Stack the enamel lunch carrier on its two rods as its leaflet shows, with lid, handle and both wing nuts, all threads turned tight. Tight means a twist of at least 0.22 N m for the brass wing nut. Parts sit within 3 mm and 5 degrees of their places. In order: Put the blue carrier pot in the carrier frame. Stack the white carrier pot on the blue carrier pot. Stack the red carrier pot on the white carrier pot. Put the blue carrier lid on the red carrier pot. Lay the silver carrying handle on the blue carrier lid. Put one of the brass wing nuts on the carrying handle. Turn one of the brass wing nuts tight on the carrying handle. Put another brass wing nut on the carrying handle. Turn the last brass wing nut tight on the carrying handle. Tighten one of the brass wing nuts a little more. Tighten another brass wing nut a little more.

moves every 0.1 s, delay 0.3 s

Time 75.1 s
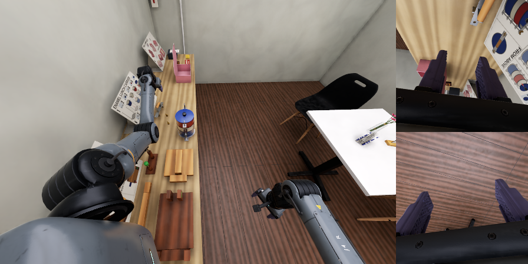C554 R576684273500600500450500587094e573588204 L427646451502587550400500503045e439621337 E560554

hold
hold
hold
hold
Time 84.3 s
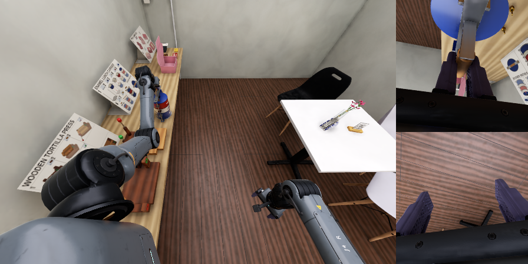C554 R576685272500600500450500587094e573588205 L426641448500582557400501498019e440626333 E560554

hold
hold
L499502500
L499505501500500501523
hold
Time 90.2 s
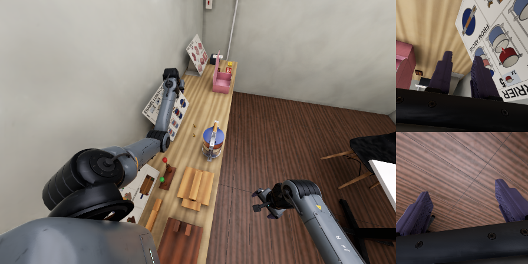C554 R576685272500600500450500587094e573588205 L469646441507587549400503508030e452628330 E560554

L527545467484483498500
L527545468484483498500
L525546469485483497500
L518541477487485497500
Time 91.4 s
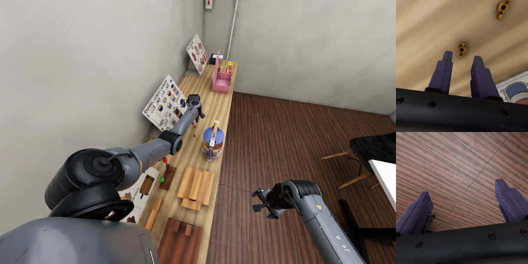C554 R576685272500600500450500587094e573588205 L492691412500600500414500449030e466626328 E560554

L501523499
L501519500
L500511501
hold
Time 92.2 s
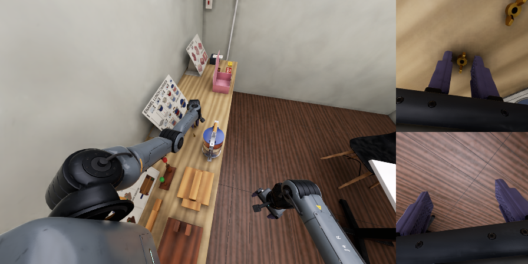C554 R576685272500600500450500587094e573588205 L492701412500600500413500450030e468624329 E560554

hold
hold
hold
hold
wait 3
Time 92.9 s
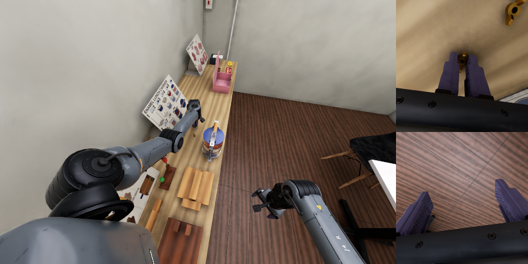C554 R577685272500600500451500587094e573588205 L492701412500600500413500450007e468624329 E560554

hold
R500499500 L500499500
R500495500e500495500 L500495500e500496500
R500490500e500490500 L500490500e500490500
R501485500e500485500 L500485500e500484500
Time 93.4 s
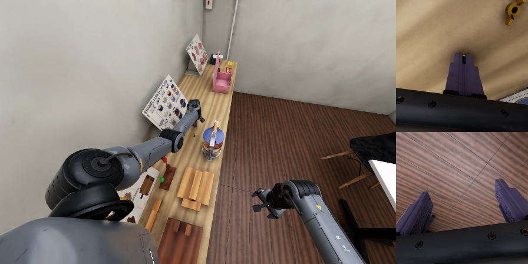C554 R576685272500600500450500587094e573588205 L492701412500600500413500450003e468624329 E560554

R500481500e500481500 L500481500e500481500
R500477500e500478500 L500477500e500480499
R500475500e501477499 L500475500e499481499
R500476500e501478499 L500476500e500481499
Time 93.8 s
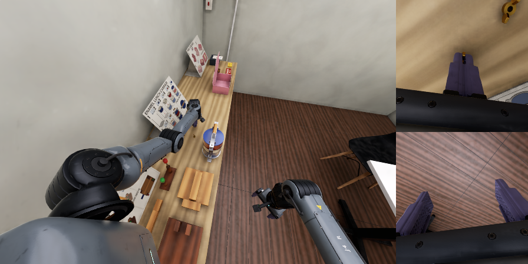C554 R577684272500600500450500587094e574588205 L492701412500600500413500450003e468624329 E560554

R500479500e500480500 L500479500e500481500
R500482500e499481501 L500482500e500480500
R500481500e499481501 L500481500e500480500
R500480500e500480500 L500479500e500480500
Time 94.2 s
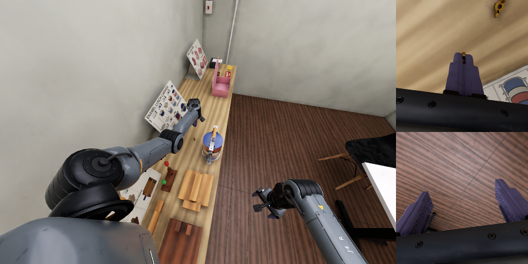C554 R577683272500600500451500587094e574587204 L492699412500600500413500450003e468624329 E560554

R500480500e500480500 L500480500e500480500
R500480500e500480500 L500480499e500480500
R500481500e500480500 L500481500e500479500
R500480500e500480500 L500480500e500479500
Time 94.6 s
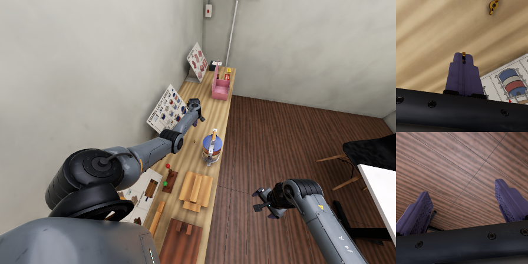C554 R577683272500600500450500587094e574587204 L492699412500600500413500450003e468624329 E560554

R500479500e500479500 L500479500e500479500
R500479500e500479500 L500479500e500479500
R500479500e500479500 L500480500e500479500
R500480500e500480500 L500480500e500479500
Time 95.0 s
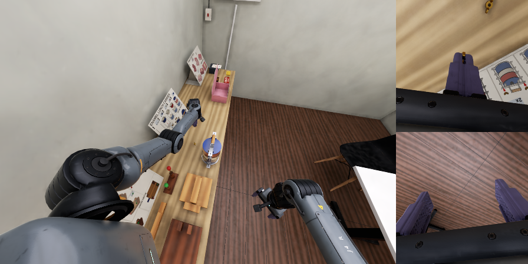C554 R576683272500600500450500587094e574586204 L492700412500600500413500450003e468623329 E560554

R500480500e500480500 L500479500e500479500
R500479500e500479500 L500478500e500479500
R500479500e500479500 L500479500e500479500
R500480500e500479500 L500480500e500479500
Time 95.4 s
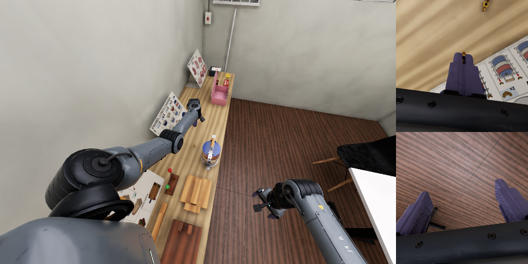C554 R577683272500600500451500587094e574586204 L492700412500600500413500450003e468623329 E560554

R500481500e500480500 L500481500e500479501
R500484500e499482501 L500484500e501478502
R500489500e499486501 L500489500e501482502
R500494500 L500494500e500491501
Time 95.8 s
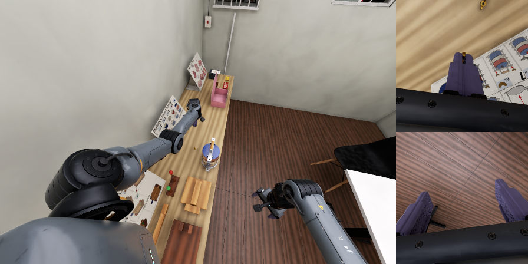C554 R576683272500600500450500587094e574587204 L492700412500600500413500450003e468624329 E560554

L500498500
hold
hold
hold
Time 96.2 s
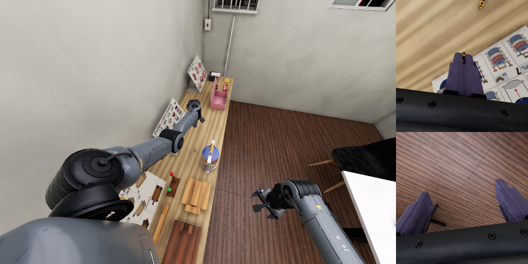C554 R577685272500600500450500587094e573588205 L492702412500600500413500450003e468624329 E560554

hold
L503491497500488500500
L508483492500474500500
L519484484500462500500
L527489475500454501500
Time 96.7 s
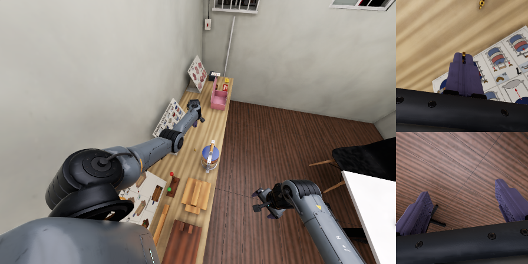C554 R576684272500600500450500587094e573588205 L492701412500600500413500450003e468624329 E560554

L535494468500450501500
L538497466500449500500
R500500500 L540499465499449500500
L539500464499450500500
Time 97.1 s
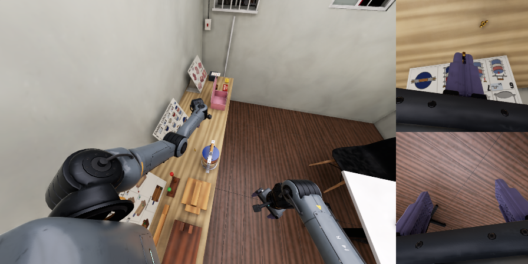C554 R577684272500600500450500587094e573588205 L501695403500600501460500408003e476626322 E560554

L536500467500455501500
L530500472499461501500
L521499481499472500500
L513499489500483500500
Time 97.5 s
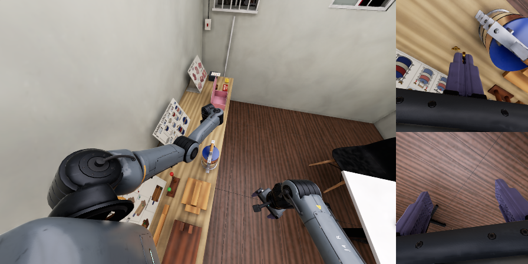C554 R577684272500600500450500587094e573588205 L518694387501600500535500406003e489622315 E560554

L506500494500492501500
hold
hold
hold
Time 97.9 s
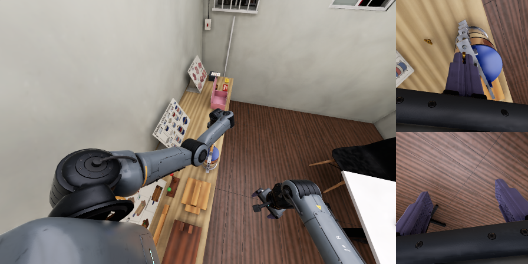C554 R576685272500600500450500587094e573588205 L526694380500600500567500425003e494620312 E560554

L500508500
L501517500
L500520500
L501517500
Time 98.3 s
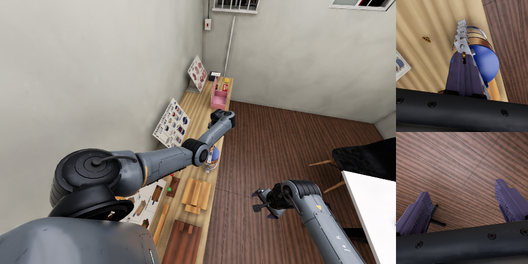C554 R576684272500600500450500587094e573588205 L527695380499600500567500426003e494620312 E560554

L500512501
L500508500
L500506500
L500505500
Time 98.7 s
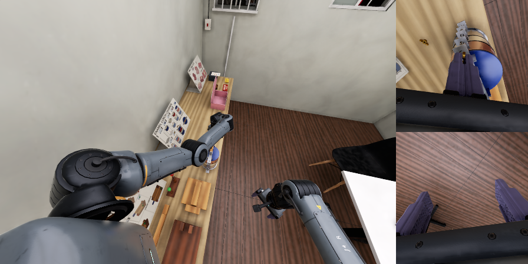C554 R576684272500600500450500587094e573588205 L527702380499600499567500426003e494620312 E560554

hold
hold
L500501500500504499500
L500500500500520499500
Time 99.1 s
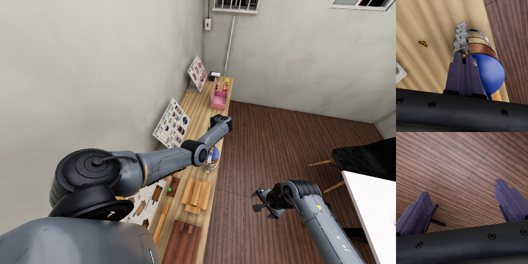C554 R576684272500600500450500587094e573588205 L527705380499600500567500426003e493620312 E560554

L500500500500537500500
L500500501501545500500
L500501501500547500500
L500501501500546500500
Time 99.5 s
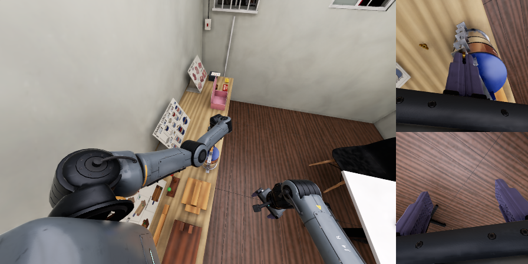C554 R576684272500600500451500587094e573588205 L527705380500600500550500413003e492623311 E560554

L500500501500546499500
L500500501500546499500
L500500501500546500500
L500500501500547499500
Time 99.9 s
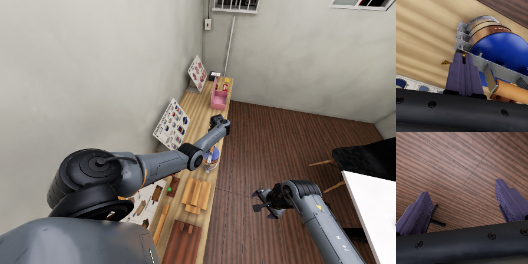C554 R576684272500600500450500587094e573588205 L527705380500600500490500400003e488627310 E560554

L500500501500547499500
L500500501500546500500
L500501501500546500500
L500501501500546500500
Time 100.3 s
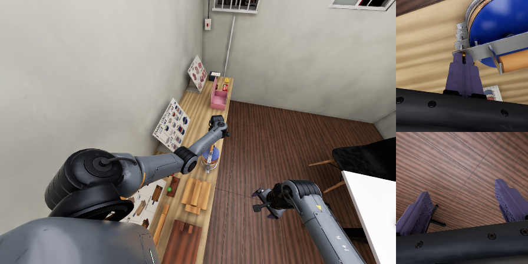C554 R576684272500600500450500587094e573588205 L527705380500600500427500431003e482632309 E560554

L500501501500546499500
L500501501500546499500
L500501501500546500500
L500501501500546500500
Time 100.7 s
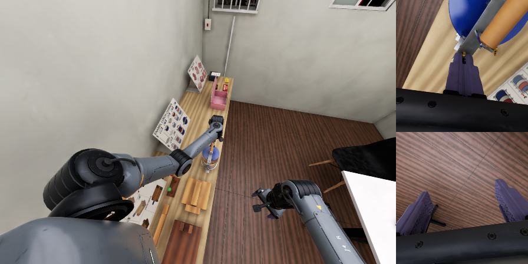C554 R576684272500600500450500587094e573588205 L527705380500600500400500495003e476636308 E560554

L500501501500546500500
L500501501500546500500
L500501501500546500500
L500501501500546500500
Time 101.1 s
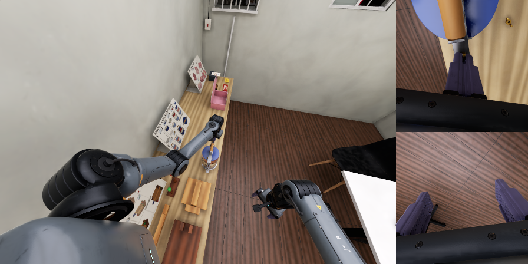C554 R576684272500600500450500587094e573588205 L527705380500600500421500562003e472638309 E560554

L500501501500546500500
L500502501500546500500
L500502501500546500500
L500502501500546500500
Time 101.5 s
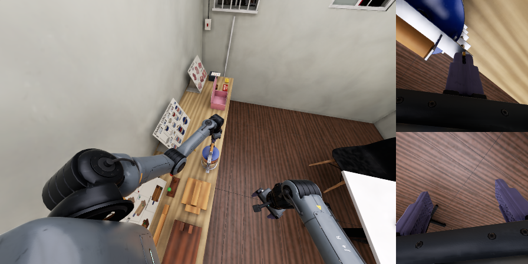C554 R576684272500600500450500587094e573588205 L527705380500600500489500599003e470637312 E560554

L500501501500546500500
L500501501500546500500
L500501501500546500500
L500502501500546500500
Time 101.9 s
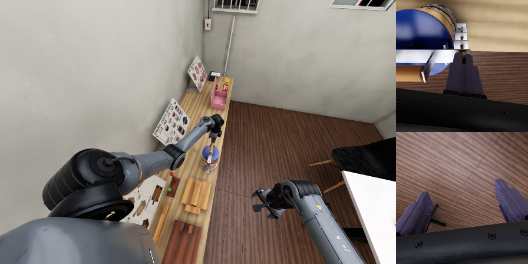C554 R577684272500600500450500587094e573588205 L527705380500600500557500582003e469634317 E560554

L500502501500546499500
L500501501500546499500
L500501501500546500500
L500501501500546500500
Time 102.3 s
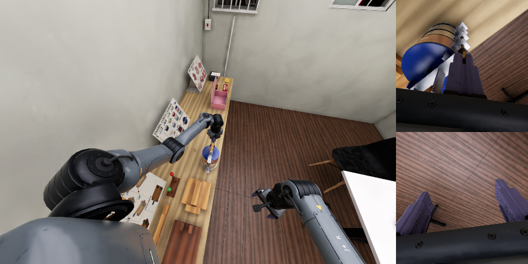C554 R576684272500600500450500587094e573588205 L527705380500600500594501534003e468630322 E560554

L500501501500546500500
L500501501500546500500
L500501501500546500500
L500501501500540500500
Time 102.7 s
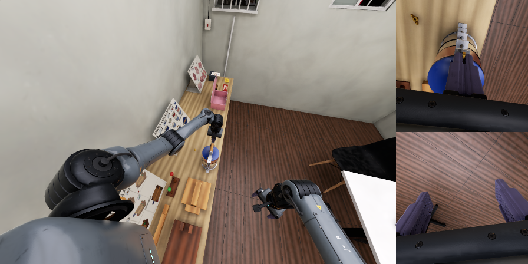C554 R577684272500600500450500587094e573588205 L527705380500600500590500456003e469623329 E560554

L499501501500522500500
L499501501500507500500
hold
L500501501500499500500
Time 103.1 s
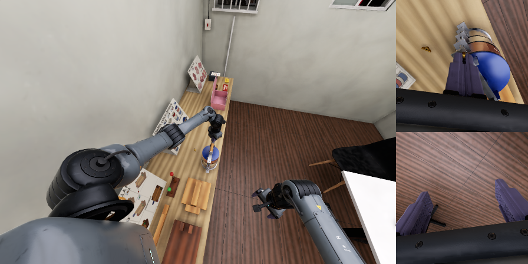C554 R577684272500600500450500587094e573588205 L527705380500600500550500414003e469619332 E560554

hold
L500500500500500500500
hold
hold
hold
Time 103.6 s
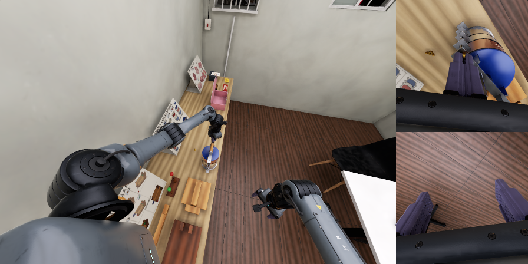C554 R577684272500600500450500587094e573588205 L527705380500600500544500410003e469619333 E560554

L500500500500500500536
hold
hold
hold
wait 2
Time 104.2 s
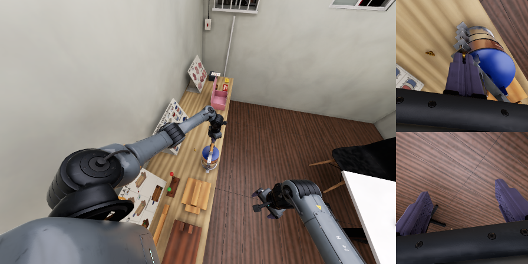C554 R577684272500600500450500587094e573588205 L527705380500600500544500410012e469619333 E560554

L500500500500495500500
L500500501500473500500
L500500501500452500500
L500500500500443500500
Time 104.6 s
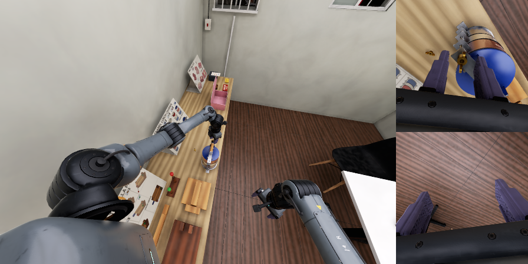C554 R577684272500600500450500587094e573588205 L527705380500600500544500410039e469619333 E560554

L500500500501442500500e497516487
L500500500500441500500
L499501499500441500500
L500500500501441500500e500517482
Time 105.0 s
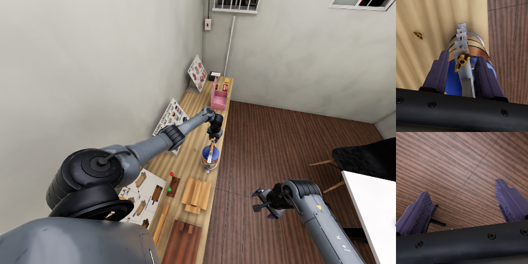C554 R577684272500600500451500587094e573588205 L527705380500600499587500452039e469622331 E560554

L500500500500442500500
L500501500500442500500
L500500501500442501500
L500500499500442501500
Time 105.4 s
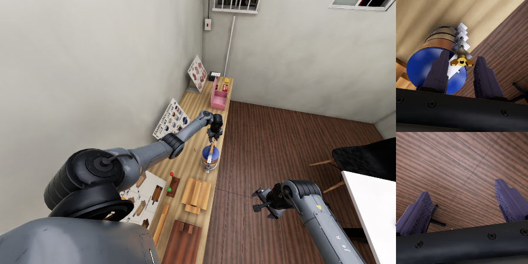C554 R577685272500600500451500587094e573588205 L527705380500600500587500549039e468631322 E560554

L501500500501442500500
L500501500501442500500
L500500500501442500500
L500500500500442500500
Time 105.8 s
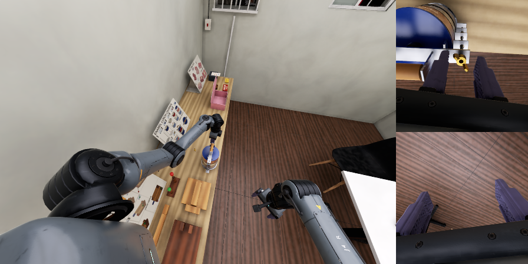C554 R577685272500600500451500587094e573588205 L527705380500600499527501596039e469634316 E560554

L500500500500442500500
L501499500500442501500
L501500500500442501500
L501500500501442500500
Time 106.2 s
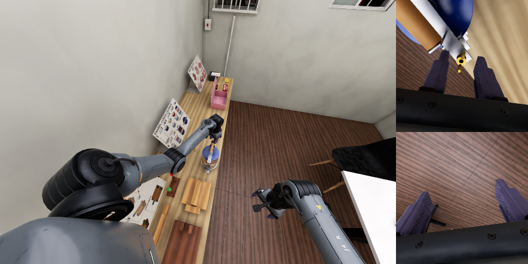C554 R576685272500600500450500587094e573588205 L527705380501600500442501581039e470637310 E560554

L499500500501442500500
L499500500500442501500
L501500500500442501500
L501499500500442500500
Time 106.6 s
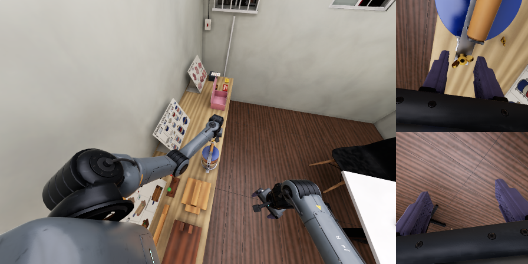C554 R577685272500600500450500587094e573588205 L527705380501600500400501505039e474637308 E560554

L500500500500442500500
L499500501500442501500
L500500500500442501461
L500499500500442501500
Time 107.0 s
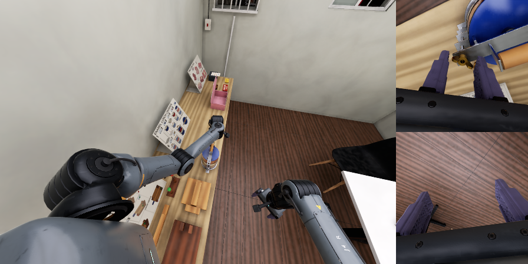C554 R577685272500600500450500587094e573588205 L527705380501600500443500418039e482632309 E560554

L500500499500447501500
L501500500500467500500
L500500500500493500500
L499500500500524500500
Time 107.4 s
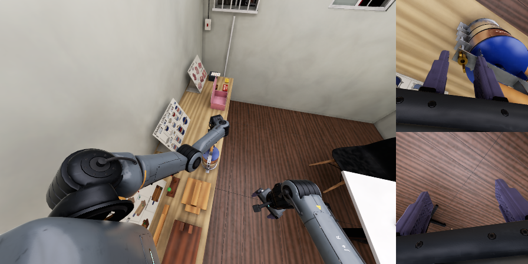C554 R576685272500600500450500587094e573588205 L527705380500600500528500404039e490625311 E560554

L500500501501548500500
L500500501501557500500
L500500501500559500500e480519496
L500500501500559500500
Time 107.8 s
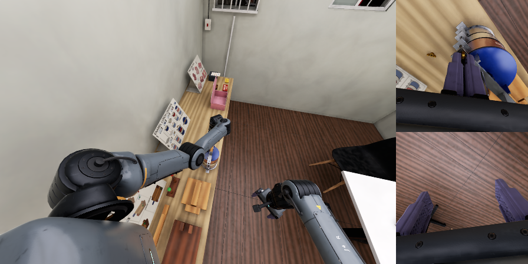C554 R577685272500600500450500587094e573588205 L527705380500600500531500405003e490625311 E560554

L499500501500560500500
L499500501500560500500
L500500501500560500500
L500500501500560500500
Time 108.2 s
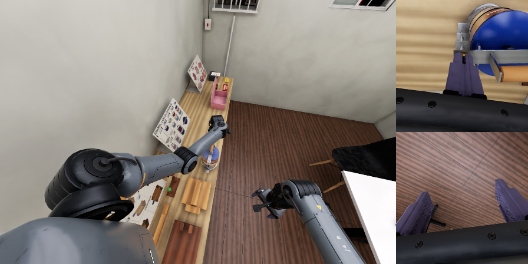C554 R576684272500600500450500587094e574588205 L527705380500600500438500422003e480634308 E560554

L500500501500559500500
L500500501500559500500
L500500501500560500500
L500500501500560500500
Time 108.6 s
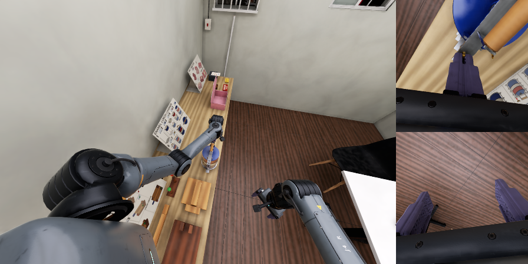C554 R576684272500600500450500587094e574588205 L527705380500600500400500501003e474637308 E560554

L500500501500559500500
L500500501500559500500
L500500501500559500500
L500500501500560500500
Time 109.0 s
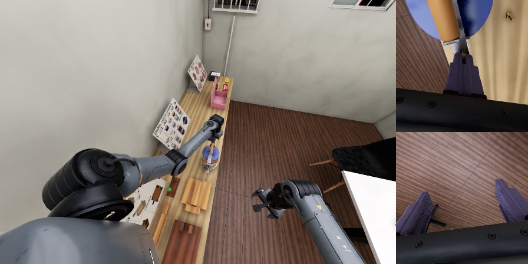C554 R576684272500600500450500587094e574588205 L527705380500600500430500571003e471638309 E560554

L500500501500560500500
L500500501500559500500
L500500501500559500500
L500500501501560500500
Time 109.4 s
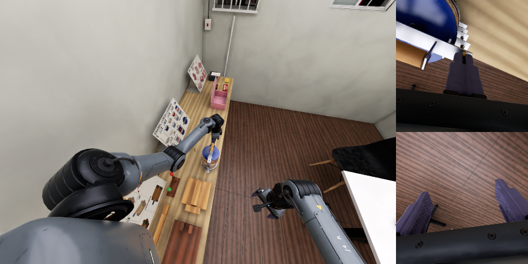C554 R576684272500600500450500587094e574588205 L527705380500600500512500599003e469636314 E560554

L500500501500560500500
L500500501500559500500
L500500501500559500500
L499500501500560500500
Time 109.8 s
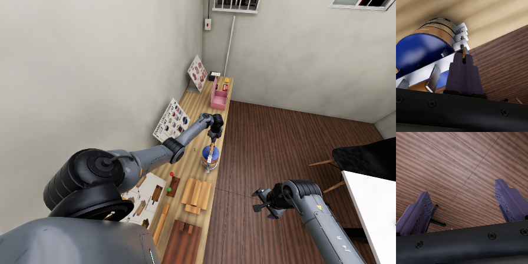C554 R576684272500600500450500587094e574588205 L527705380500600500585500553003e468630322 E560554

L499500501500560500536
L499500501500559500500
L499500501500555500500
L499500501500535500500
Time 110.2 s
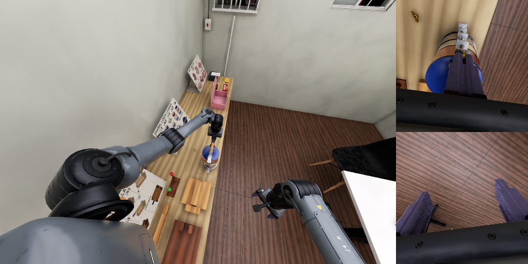C554 R577684272500600500450500587094e574588205 L527705380500600500590500456003e469621331 E560554

hold
hold
hold
hold
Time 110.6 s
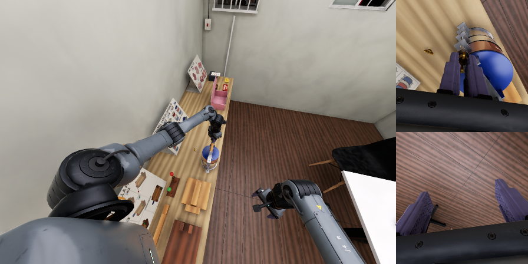C554 R577684272500600500450500587094e573588205 L527705380500600500547500412020e469618333 E560554

hold
L500500500500476500500e499507494
L500500500500451500500
L500502498500442500500
L500500500500441500500
